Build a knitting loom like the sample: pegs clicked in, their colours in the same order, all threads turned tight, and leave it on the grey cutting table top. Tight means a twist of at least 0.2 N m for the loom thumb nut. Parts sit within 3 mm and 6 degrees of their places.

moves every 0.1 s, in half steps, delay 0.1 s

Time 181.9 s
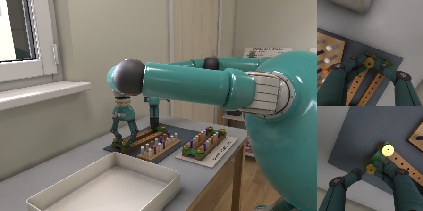C515 R491599528500600500481500402015t500483644i512515646m488516646e561537555 L463599477500600500412500548015t500517645i512484646m488486646e481526406

R500500500500606500500m500483493e498496498 L502500500500606498500
R502500500500606500500 L502500500500606500500m500514494
R502498500500608500500 L502500500500606500500t500481492
R502500500500606500500 L500500500500606500500e500498500
R500500502502604500500 L500500500500604500500
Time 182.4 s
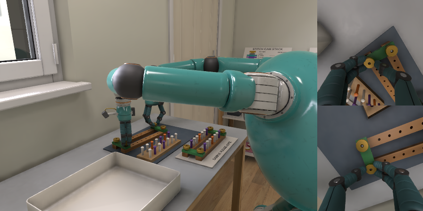C515 R491599528500600500407500464015t500483644i512515646m488516646e561537555 L464599477500600500494500600015t500517645i512484646m488486646e481528406

R500500500502606500500e502490498 L500500500500604500500
R500500498500606502500 L502500498498606498500
R500500500500606502500 L502500498498606498500
R500500500500608500500t500517493i500487495m500485495 L502502500500606498500
R500500500500606500500t500518491i500486494m500485494e498496498 L500500498500606500500
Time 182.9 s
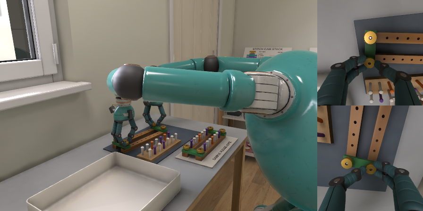C515 R491599528500600500420500560015t500483644i512515646m488516646e561536555 L464599477500600500581500559015t500517645i512484646m488486646e481529406

R500500498500606500500t500519491i500485494m500484494 L500500498500606500500
R500498500500606500500 L500500498500606498500e500498500
R498500500500606500500 L500500498500606498500
R498500500500606502500e498496498 L500500500500606500500
R498500500500608502500 L500500498500606500500
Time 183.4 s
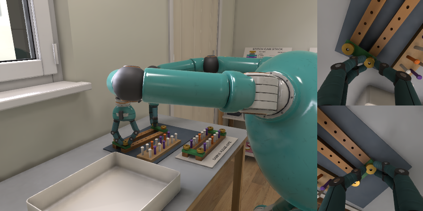C515 R490600528500600500507500600015t500483644i512515646m488516646e561535554 L464599477500600500593500463015t500517645i512484646m488486646e481530405

R498498500500606500500 L500500500500606498500
R498498500500602500500e497494496 L500500500498602498500
R500500498500578502500 L500500500500578500500t500482492m500513495
R500500498500552502500t500514494i500490496m500488495 L502500500500552500500t500485494i500514495m500511496
R500498500500528500500t500513495m500488496 L502500500500526500500t500488495i500511496m500508497
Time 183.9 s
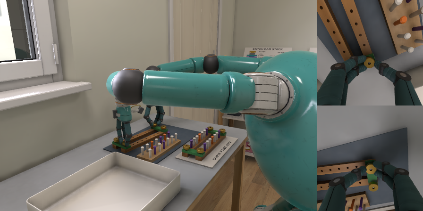C515 R490600528500600500577500564015t500483644i512515646m488516646e560534554 L464599477500600500539500408015t500517645i512484646m488486646e481531405

L500500500500510500500
hold
hold
Rt500510496i500492498m500491497 L500500500500498500500t500490496i500508497m500507498
Rt500504499i500497499m500497499 Lt500497499i500503499m500502499
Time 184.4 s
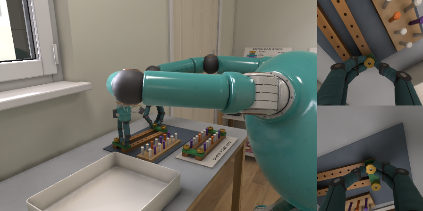C515 R490599528500600500579500561016t500483645i512515646m488516646e560534554 L464599477500600500535500406016t500518645i512483646m488485646e481531405

R500498500500498500500t500499500i500501500m500501500 Lt500501500i500499500m500499500
R500498500500490500500t500498500i500502500m500502500 L500498500500492500500t500502500i500498500m500498500
R500498500500454500500t500497500i500503500m500503500 L500498500500454500500t500503500i500497500m500497500
R500498498500414500500t500496500i500503500m500504500e500498500 L500498502500414500500t500504500i500496500m500496500e501492504
R502500498500396498500 L502500502500396500500
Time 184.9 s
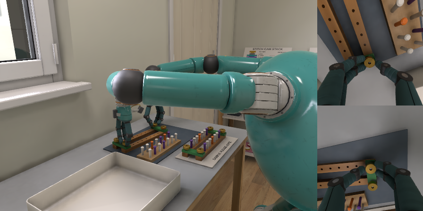C515 R490599528500600500554500584024t500479645i512519647m488520647e560534554 L464599477500600500564500423024t500521645i512480647m488482647e481531405

R502500500500394498500i500503500m500503500 L500500502500394502500m500496500
R502500500500394498500e502502502 L500500500500394502500m500497500
R502498502500394500500t500499500i500502500 L500498500500394500500i500499500
R500498502500394500500 L500498502500392500500e501492504
R500500502500394498500i500501500 L500500502500394502500t500501500m500499500
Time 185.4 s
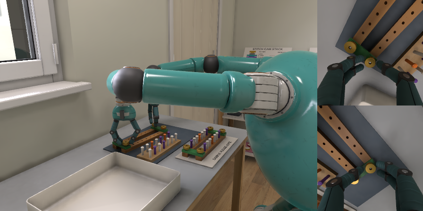C515 R490599528500600500457500590029t500476645i512522647m488523647e561535555 L464599477500600500599500515029t500523645i512477647m488478647e481530406

R500500500500392498500e502498500 L500500502500394502500
R502502500498392498500 L500500500500392500500
R500500500498394500500 L498500500500394502500
R500500502500392500500 L498500500500394502500e500494502
R500500502500392500500 L500500500502394502500
